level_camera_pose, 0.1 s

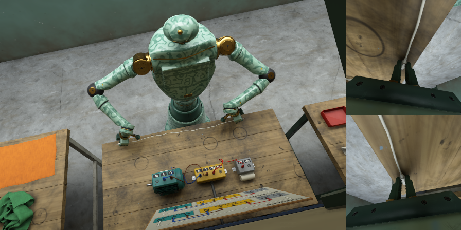R -470 1300 513, -45 89 -9, 19 0 -98, 12. L 334 1301 663, 47 88 9, -18 -1 98, 12. Base. Camera 1320, -8 87 48, 100 9 0
R382825378455589491519500402012 L584825416547588509482499598012 B500500500

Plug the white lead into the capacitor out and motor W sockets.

R383819378458590490516496401000 L583821415543590507480502598000
